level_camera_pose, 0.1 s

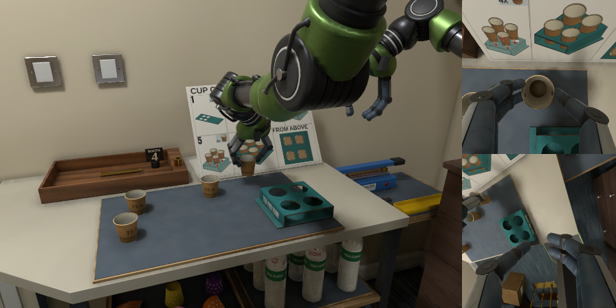R 304 193 774, -20 98 0, 98 20 1, 26, tips 0 -22 146, 12 21 146, -12 21 146. L 44 349 870, -10 92 38, 97 0 24, 40, tips 0 28 145, 12 -29 146, -12 -28 146. Base. Camera 1257, -1 36 93, 100 2 0
R576548444480598500598520501026t500500500i500500500m500500500 L511587467490592538597500524040t500500500i500500500m500500500 B500500500

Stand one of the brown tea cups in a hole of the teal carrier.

R576548443 L522583459493592539598500518024t500494499i500507499m500504499
